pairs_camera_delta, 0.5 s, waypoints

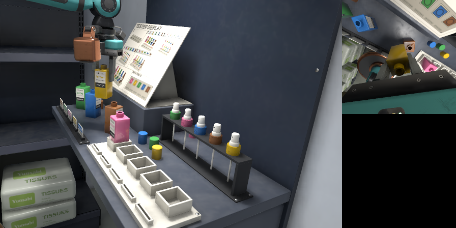R -221 -122 895, -9 95 31, 96 16 -22, 44. Camera 1165, 9 -95 -31

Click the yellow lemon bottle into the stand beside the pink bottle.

position x=+92 y=+20 z=-162 rotation rx=-2.4 ry=+25.7 rz=+8.7 grip=-10
